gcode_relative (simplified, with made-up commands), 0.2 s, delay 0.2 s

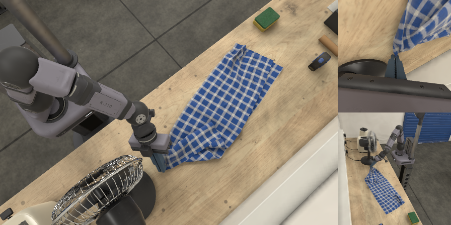R 494 179 31, 57 -15 -81, 69 63 37, 2. Camera 536 183 926, -20 16 -97, 63 78 0

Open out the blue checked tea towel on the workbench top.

G91 G1 X0.0 Y0.0 Z0.0 A0.0 B0.0 C-0.4 S0.2
